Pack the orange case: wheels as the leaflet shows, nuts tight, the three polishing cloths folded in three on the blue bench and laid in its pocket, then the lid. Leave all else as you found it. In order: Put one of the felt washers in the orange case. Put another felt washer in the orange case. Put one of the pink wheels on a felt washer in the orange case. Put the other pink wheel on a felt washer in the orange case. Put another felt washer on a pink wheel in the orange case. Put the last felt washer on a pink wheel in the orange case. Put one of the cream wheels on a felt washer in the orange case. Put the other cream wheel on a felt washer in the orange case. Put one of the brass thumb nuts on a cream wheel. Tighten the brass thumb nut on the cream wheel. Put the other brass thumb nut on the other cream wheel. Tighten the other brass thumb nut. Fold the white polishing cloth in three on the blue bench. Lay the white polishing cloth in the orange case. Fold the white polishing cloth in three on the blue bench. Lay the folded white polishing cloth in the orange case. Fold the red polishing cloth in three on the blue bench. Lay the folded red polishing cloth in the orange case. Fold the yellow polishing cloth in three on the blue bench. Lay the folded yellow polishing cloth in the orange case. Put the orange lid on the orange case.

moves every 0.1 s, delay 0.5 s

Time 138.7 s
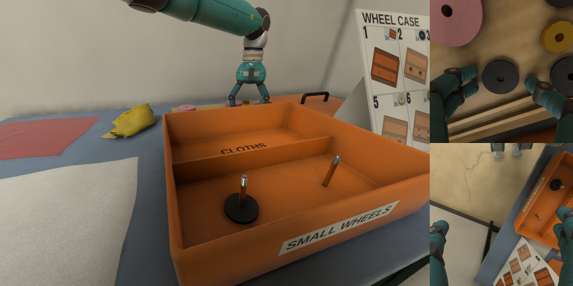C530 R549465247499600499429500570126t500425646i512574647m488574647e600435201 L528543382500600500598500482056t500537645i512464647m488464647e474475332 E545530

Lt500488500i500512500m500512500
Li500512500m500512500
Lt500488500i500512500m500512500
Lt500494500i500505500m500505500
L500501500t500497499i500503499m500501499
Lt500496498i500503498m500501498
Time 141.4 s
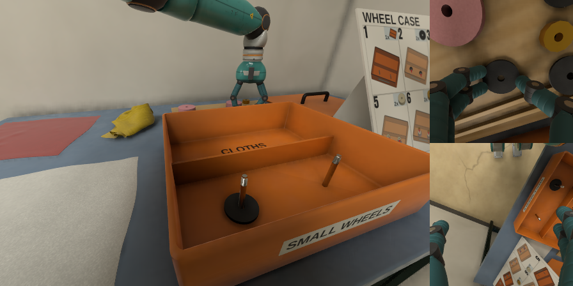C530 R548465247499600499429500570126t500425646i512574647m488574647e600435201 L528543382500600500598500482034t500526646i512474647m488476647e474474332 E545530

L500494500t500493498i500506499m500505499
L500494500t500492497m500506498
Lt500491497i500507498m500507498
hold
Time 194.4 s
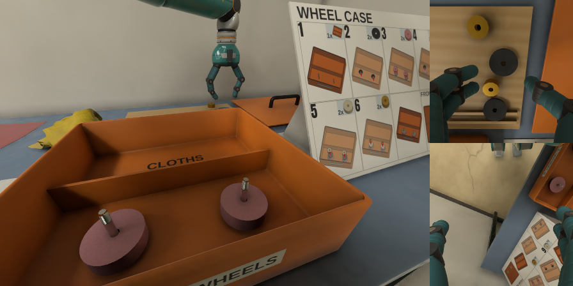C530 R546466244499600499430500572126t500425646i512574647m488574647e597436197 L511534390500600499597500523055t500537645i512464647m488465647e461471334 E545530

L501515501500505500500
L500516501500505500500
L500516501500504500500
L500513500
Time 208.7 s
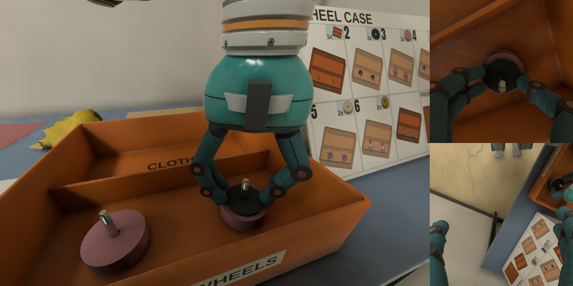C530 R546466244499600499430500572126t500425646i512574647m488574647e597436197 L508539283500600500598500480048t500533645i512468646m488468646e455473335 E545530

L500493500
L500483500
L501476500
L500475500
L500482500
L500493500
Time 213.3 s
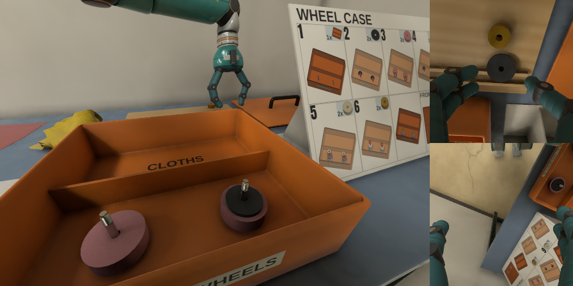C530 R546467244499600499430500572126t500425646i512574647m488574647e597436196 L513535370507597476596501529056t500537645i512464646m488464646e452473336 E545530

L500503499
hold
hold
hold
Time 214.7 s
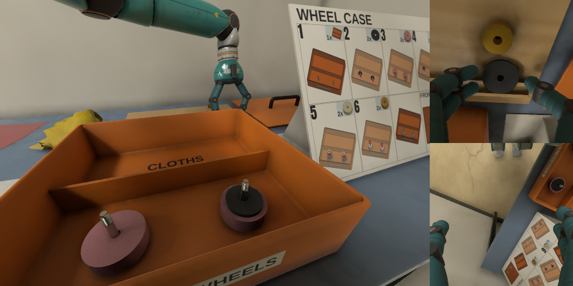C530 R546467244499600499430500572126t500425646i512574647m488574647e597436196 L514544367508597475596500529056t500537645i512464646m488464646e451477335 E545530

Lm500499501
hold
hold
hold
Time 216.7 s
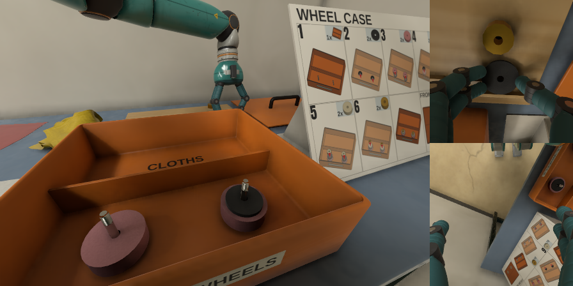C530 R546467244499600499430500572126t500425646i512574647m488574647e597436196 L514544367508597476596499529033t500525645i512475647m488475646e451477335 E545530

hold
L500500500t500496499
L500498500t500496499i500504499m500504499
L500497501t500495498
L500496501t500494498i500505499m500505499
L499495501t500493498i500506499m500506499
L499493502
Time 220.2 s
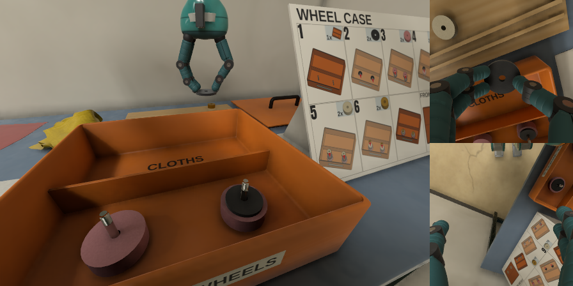C530 R546467244499600499430500572126t500425646i512574647m488574647e597436196 L496518340500600501599501484027t500523645i512478646m488478646e422458332 E545530

L501500491500501500500
L501500495
hold
hold
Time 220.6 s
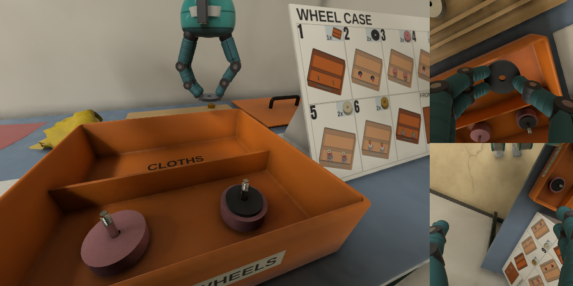C530 R546467244499600499430500572126t500425646i512574647m488574647e597436196 L498518328499600501598501481027t500523645i512478646m488478646e424458333 E545530

hold
B497502500
B487507500
B473513500
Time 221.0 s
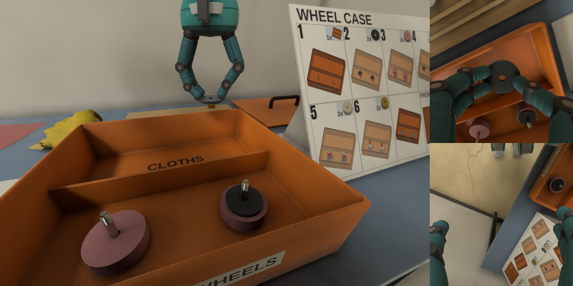C530 R546467244499600499430500572126t500425646i512574647m488574647e597436196 L498518326499600501598501480027t500523645i512478646m488478646e424458333 E545530

B460519500
B453524501
B451525501
B454523500
B462519500
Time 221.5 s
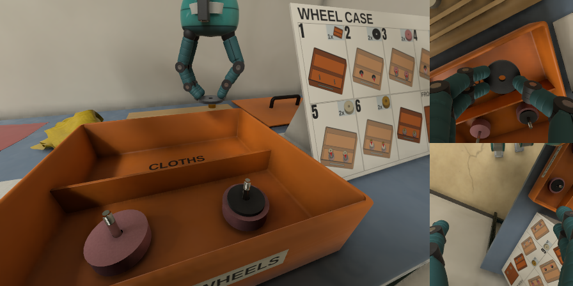C530 R544467243499600499430500572126t500425646i512574647m488574647e591436195 L496518325499600500598501480027t500523645i512478646m488478646e419458331 E545530

B474513500
B489505500
hold
hold
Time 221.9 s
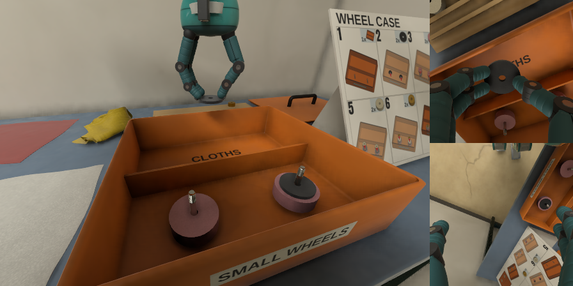C529 R545466245500600500428500570126t500425646i512574647m488574647e598435200 L495517326500600501598501482027t500523645i512478646m488478646e421457331 E545530

hold
hold
hold
hold
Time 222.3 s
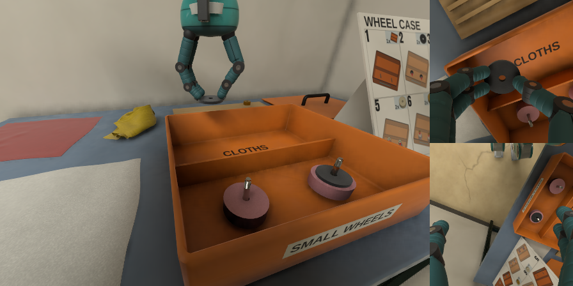C530 R543463247500600500429500571126t500425646i512574647m488574647e596433201 L494515328500600501598500481027t500523645i512478646m488478646e421455335 E545530

hold
hold
hold
L500500496
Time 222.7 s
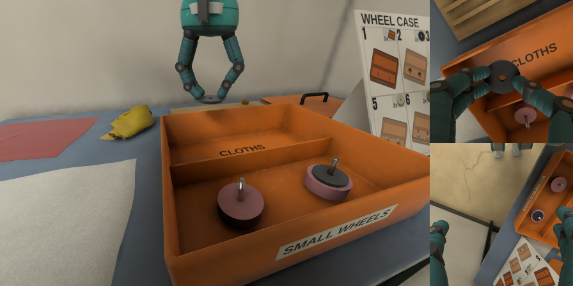C530 R548465247499600499429500570126t500425646i512574647m488574647e599435200 L498517327499600501598501482027t500523645i512478646m488478646e424457333 E545530

L502500492
L504500487
L505500483
L505500478
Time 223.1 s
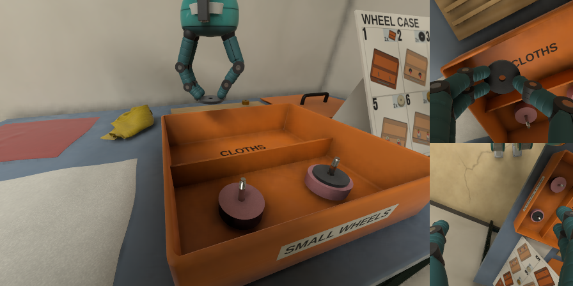C530 R548466247499600499429500570126t500425646i512574647m488574647e600435200 L499517327499600501598501482027t500523645i512478646m488478646e424457333 E545530

L506500474
L507500471
L507500471499500499500
L507500471
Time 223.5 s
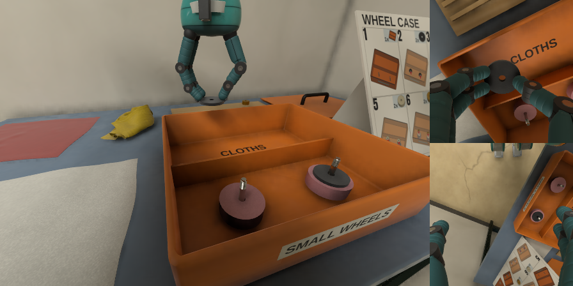C530 R549466247499600499429500570126t500425646i512574647m488574647e600435200 L499517324499600501598501482027t500523645i512478646m488478646e426457334 E545530

L507500470
L508501470
L508503471
L508505472
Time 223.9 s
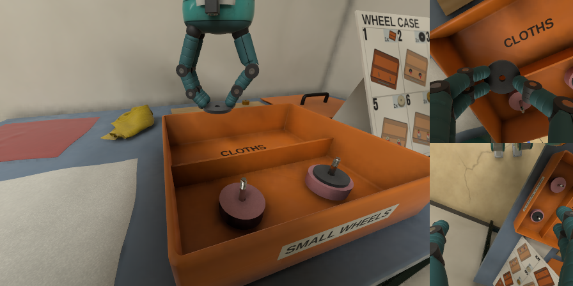C530 R548466247499600499429500570126t500425646i512574647m488574647e600435200 L502517313499600501598501482027t500523645i512478646m488478646e431459335 E545530

L507507473
L505511477e522505499
L504514482
L503516490
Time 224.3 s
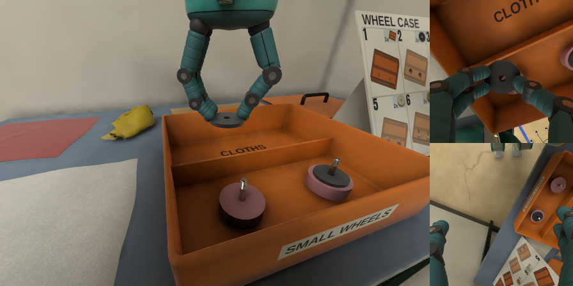C530 R548466247499600499429500570126t500425646i512574647m488574647e600435200 L506517298500600500598500482027t500523645i512478646m488478646e443461337 E545530

L501518496
L500514500
L500510500
hold
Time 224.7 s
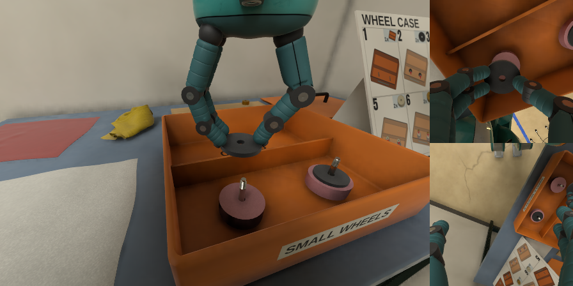C530 R548466247499600499429500570126t500425646i512574647m488574647e600435200 L508520288500600500598500482027t500523645i512478646m488478646e451463337 E545530

hold
hold
L500501501
L501502501
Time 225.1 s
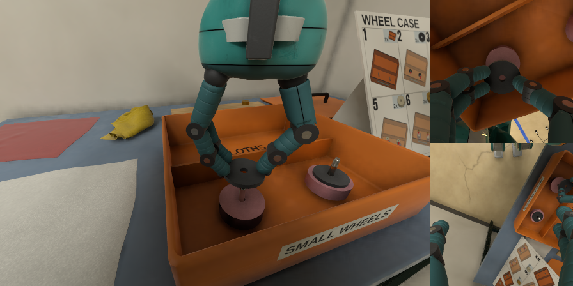C530 R548466247499600499429500570126t500425646i512574647m488574647e600435200 L509527286500600500598500482027t500523645i512478646m488478646e454468336 E545530

L501502501
L500503500
L500504500
L500503500
L500503500
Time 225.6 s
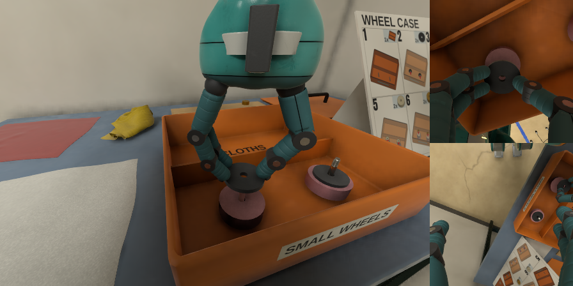C530 R548466247499600499429500570126t500425646i512574647m488574647e600435200 L509529286500600500598500481027t500523645i512478646m488478646e454468336 E545530

L500503500
L500503500
L500503500
L500504500
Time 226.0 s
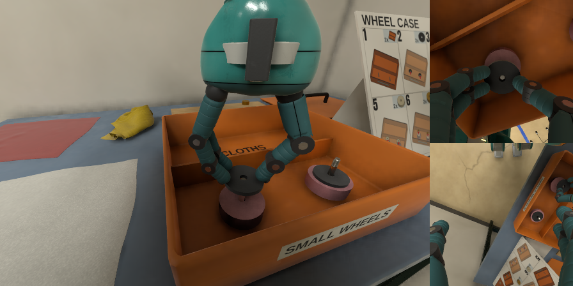C530 R548466247499600499429500570126t500425646i512574647m488574647e600435200 L509530286500600500598500481027t500523645i512478646m488478646e454469336 E545530

L500505500
L500506500
L500506500
L500506500
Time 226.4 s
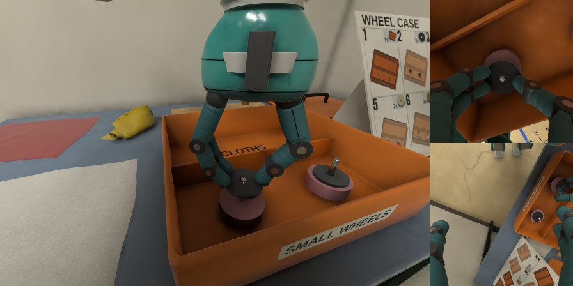C530 R548466247499600499429500570126t500425646i512574647m488574647e600435200 L509532286500600500598500481027t500523645i512478646m488478646e454470336 E545530

L500505500
L500505500
L500506500
L500506500
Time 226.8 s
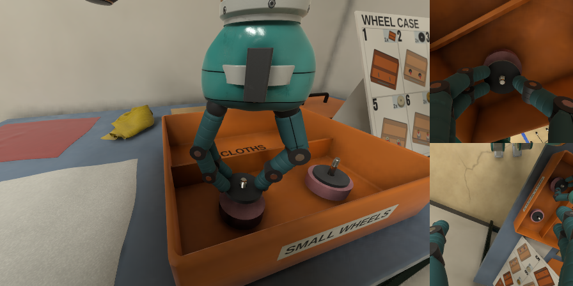C530 R548466247499600499429500570126t500425646i512574647m488574647e600435200 L509533286500600500598500481027t500523645i512478646m488478646e454472336 E545530

L500506500
L500505500
L500504500
L500500500
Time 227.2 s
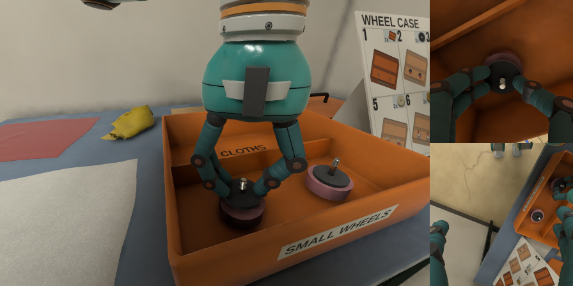C530 R548466247499600499429500570126t500425646i512574647m488574647e600435200 L509536286500600500598500481027t500523645i512478646m488478646e454474336 E545530

hold
hold
hold
hold
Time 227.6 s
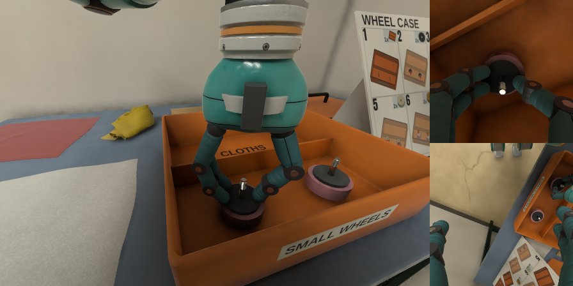C530 R548466247499600499429500570126t500425646i512574647m488574647e600435200 L509538286500600500598500481027t500523645i512478646m488478646e454475336 E545530

hold
Lt500491497i500506498m500506498
Lt500499499i500499499m500499499
Lt500510500i500489500m500490500
Lt500516501i500484501m500484501
Lt500516501
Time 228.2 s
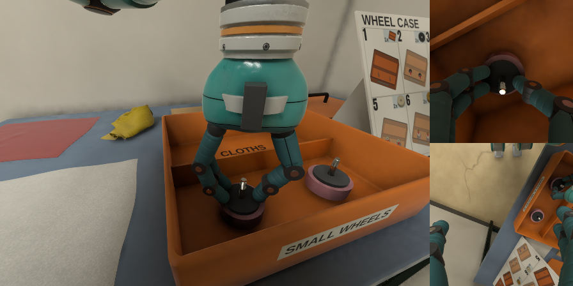C530 R548466247499600499429500570126t500425646i512574647m488574647e600435200 L509538286500600500598500481027t500523645i512478646m488478646e454475336 E545530

Li500491500
hold
Lt500501500
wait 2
L500497500
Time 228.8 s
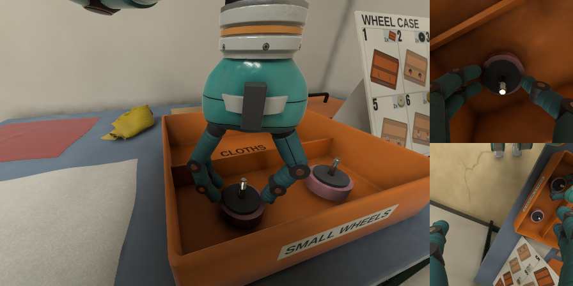C530 R548466247499600499429500570126t500425646i512574647m488574647e600435200 L509538286500600500598500481053t500535645i512465647m488466647e454475336 E545530

L500487500
L500478500
L500475500
L500478500
L500488500
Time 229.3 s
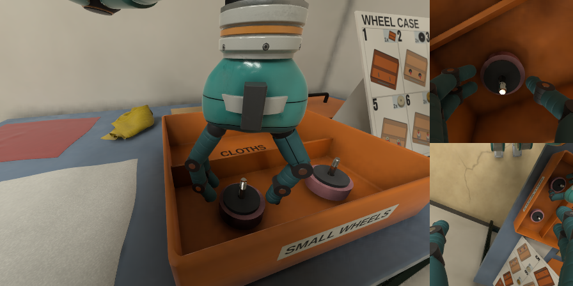C530 R548466247499600499429500570126t500425646i512574647m488574647e600435200 L509538286500600500598500481060t500539645i512462646m488462647e454475336 E545530

L500497500500500500500
hold
hold
L500495500
